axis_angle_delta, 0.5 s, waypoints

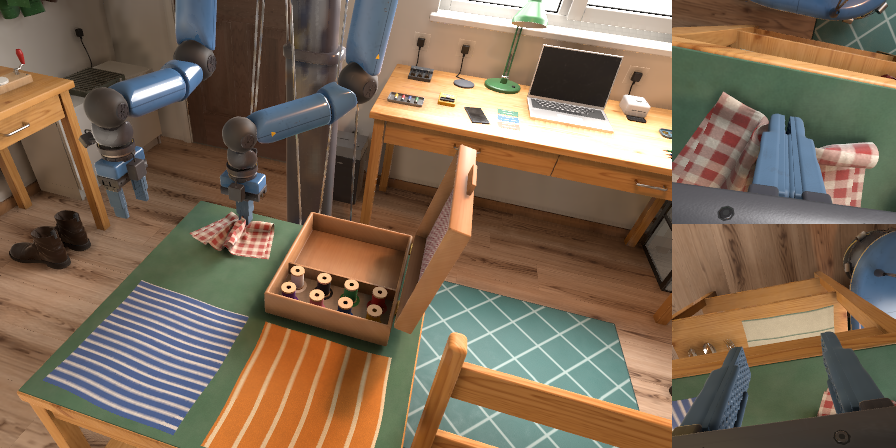R 481 -232 872, 0 0 -100, -100 0 0, 60. L 353 -23 801, 0 0 -100, 0 100 0, 3. Base. Camera 1122 377 1465, -77 -17 -62, -28 96 8

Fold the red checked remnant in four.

right position: 0.0 0.0 0.0
left position: -0.1 0.0 -0.3; rotation: -0.03 1.00 0.05 0.1; gripper: 0.0
base: 0.0 0.0 0.0
